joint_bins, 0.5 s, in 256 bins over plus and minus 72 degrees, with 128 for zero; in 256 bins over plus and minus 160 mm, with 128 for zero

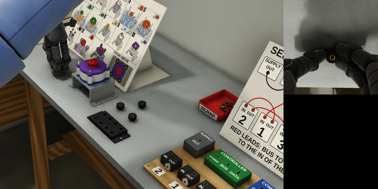R joints 120 2 -117 111 -56 18 -63, 601 155 23, 0 0 -100, -16 -99 0, 17, tips 0 -20 177, 15 19 178, -15 19 178. Torso joints 546. Camera -159 -977 832, 60 57 -56, 71 -70 5

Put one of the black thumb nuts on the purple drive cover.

128 128 128 128 128 128 128 0 128 138 123 128 122 125 128 122 125 128
